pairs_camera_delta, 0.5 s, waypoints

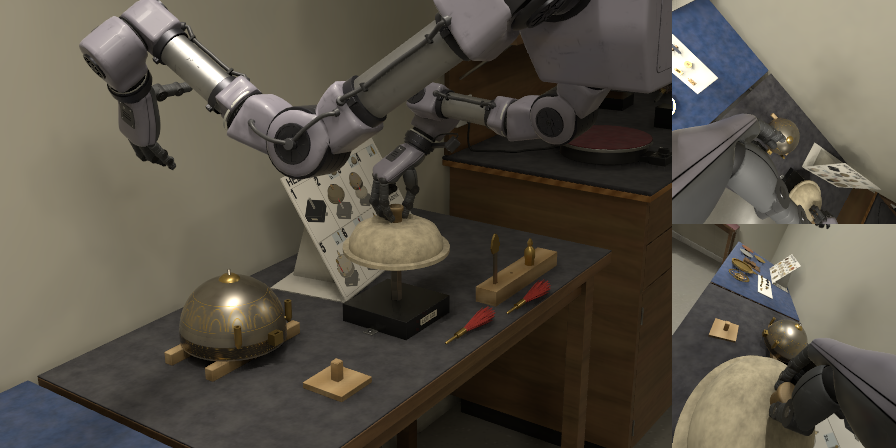R 120 -21 2007, 4 94 34, -93 16 -33, 16, tips 16 29 124, 22 59 126, 5 62 125, -12 43 56, -28 40 51. L -265 -169 1608, 56 -2 83, 46 -83 -33, 96, tips 15 12 123, 26 -105 124, 5 -106 125, -16 -106 122, -40 -102 103. Base. Camera 1674, -3 -94 -34

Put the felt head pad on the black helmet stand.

R: position x=+0 y=+7 z=+2 rotation rx=+0.2 ry=+0.0 rz=+0.0 grip=-15 thumb thumb_x=+6 thumb_y=+40 thumb_z=-19 index index_x=-2 index_y=-24 index_z=-11 middle middle_x=+0 middle_y=-21 middle_z=-11 ring ring_x=+0 ring_y=+0 ring_z=+0 little little_x=+0 little_y=+0 little_z=+0 | L: position x=+0 y=+0 z=+0 thumb thumb_x=+0 thumb_y=+0 thumb_z=+0 index index_x=+0 index_y=+0 index_z=+0 middle middle_x=+0 middle_y=+0 middle_z=+0 little little_x=+0 little_y=+0 little_z=+0 | base forward=+0 left=+0 turn_left=+0.0
